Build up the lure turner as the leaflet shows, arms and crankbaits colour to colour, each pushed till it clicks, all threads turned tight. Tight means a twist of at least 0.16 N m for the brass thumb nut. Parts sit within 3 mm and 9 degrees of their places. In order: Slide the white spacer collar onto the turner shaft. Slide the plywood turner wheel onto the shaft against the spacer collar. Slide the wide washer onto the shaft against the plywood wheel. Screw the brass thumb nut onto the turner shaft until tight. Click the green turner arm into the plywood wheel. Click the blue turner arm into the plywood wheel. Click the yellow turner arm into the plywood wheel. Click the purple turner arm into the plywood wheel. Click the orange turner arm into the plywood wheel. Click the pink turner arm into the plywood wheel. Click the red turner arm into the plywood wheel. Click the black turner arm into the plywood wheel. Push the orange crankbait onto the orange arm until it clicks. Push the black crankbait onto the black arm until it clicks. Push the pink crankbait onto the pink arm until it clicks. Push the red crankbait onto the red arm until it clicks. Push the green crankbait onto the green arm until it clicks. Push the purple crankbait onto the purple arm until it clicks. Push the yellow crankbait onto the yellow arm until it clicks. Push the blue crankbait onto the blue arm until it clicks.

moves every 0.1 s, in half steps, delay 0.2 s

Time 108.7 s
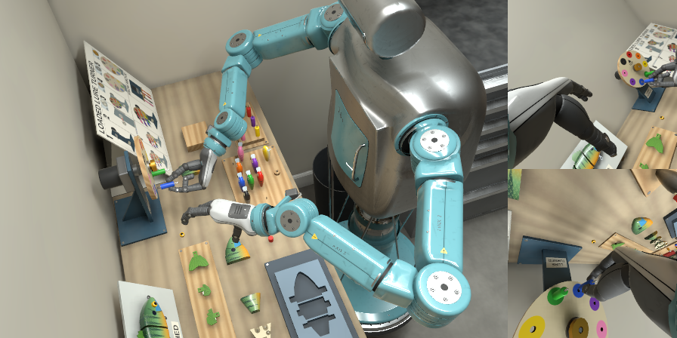C551 R429759454405502469524571433000t515536624i516559625m507544563e479730553 L463727398450586510583551480096t515512623i521394624m504394625e567707346

R496498498502500496500
R492500499t503513496m500501499
R490500498
R492500496
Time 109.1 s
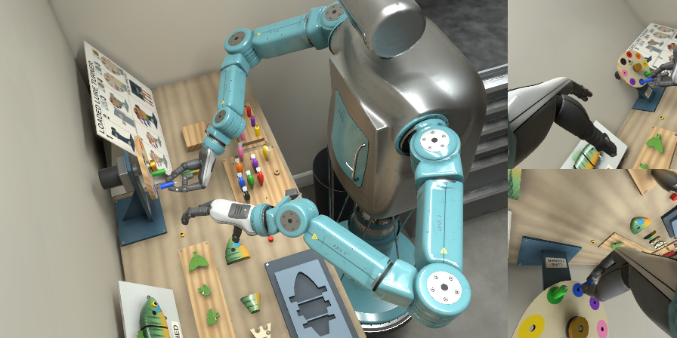C551 R428758453405505469525571434001t515536624i516559625m507545563e478729552 L463727398450586510583551480096t515512623i521394624m504394625e567707346

R492500496
R489498496
R485500497
R485500497
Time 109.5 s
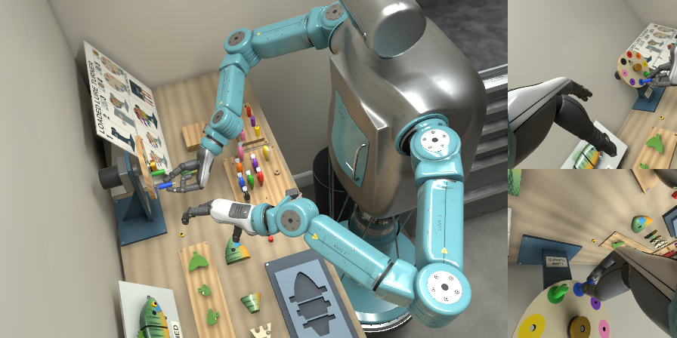C551 R427758453405505468526571434001t516536624i516559625m507545562e478728551 L463727398450586510583551480096t515512623i521394624m504394625e567707346

R498500501
hold
R496502501
hold
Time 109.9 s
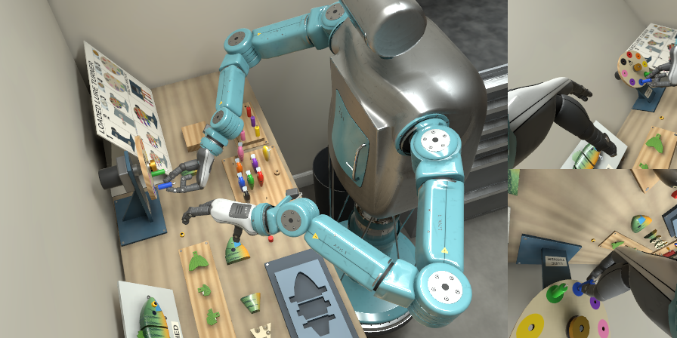C551 R427758453405505469526571434001t516536624i516559625m507545562e478728551 L463727398450586510583551480096t515512623i521394624m504394625e567707346

hold
hold
R500500503
R503498503
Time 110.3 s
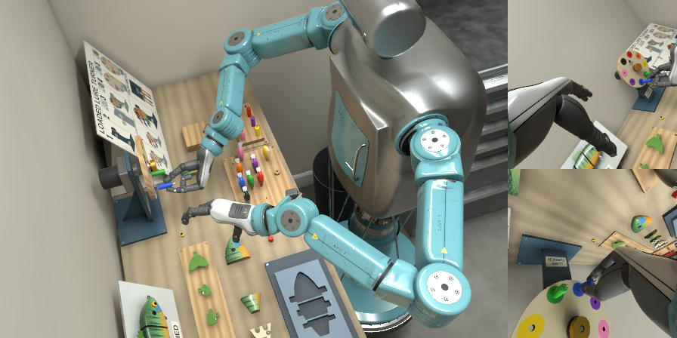C551 R427758453405505469526571434001t516536624i516559625m507545562e478728551 L463727398450586510583551480096t515512623i521394624m504394625e567707346

R507498502t500514496i502485495
R511498501
hold
hold
